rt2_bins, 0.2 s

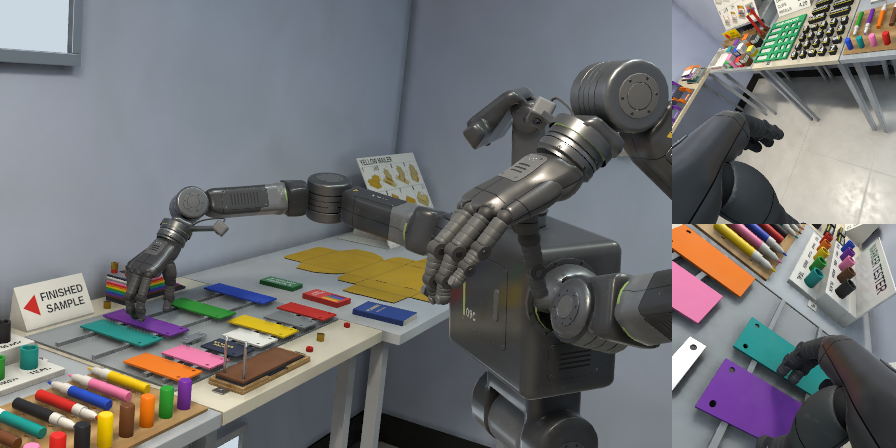R 594 -397 46, 0 1 -100, 77 64 0, 62, tips 15 8 125, 24 85 125, 6 85 126, -10 40 66, -22 39 59. L 382 494 354, 0 0 -100, -100 0 0, 96, tips 15 12 123, 21 -106 124, 4 -106 125, -13 -107 122, -28 -104 102. Base. Camera 788 1195 556, -32 -93 -19, -95 31 10

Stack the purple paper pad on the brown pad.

0 131 124 127 127 128 131 91 128 128 128 128 128 128 128 128 128 128 128 128 128 128 128 128 128 128 128 128 128 0 128 128 128 128 128 128 128 128 128 128 128 128 128 128 128 128 128 128
